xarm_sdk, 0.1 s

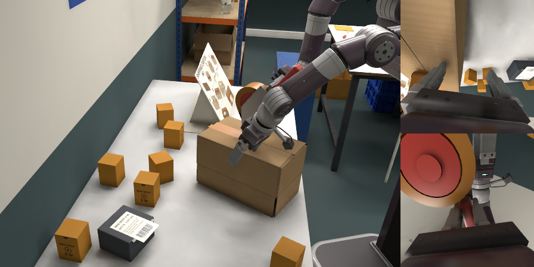R 562 18 1144, 76 65 0, -55 65 -53, 27. L 661 65 974, 24 -35 -91, 81 58 -1, 94. Base. Camera 1032 1008 1630, -21 -84 -51, -97 23 3
right.set_servo_cartesian([562.3, 18.2, 1144.5, -90.5, 58.2, -50.3])
right.set_gripper_position(241)
left.set_servo_cartesian([661.2, 65.5, 974.4, -179.1, 25.1, 126.0])
left.set_gripper_position(850)
base.move(0.0, 0.0, 0.0)

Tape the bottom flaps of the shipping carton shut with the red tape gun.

right.set_servo_cartesian([535.5, 49.8, 1132.8, -91.2, 55.8, -50.3])
right.set_gripper_position(12)
left.set_servo_cartesian([661.6, 64.7, 968.6, -179.6, 25.0, 125.8])
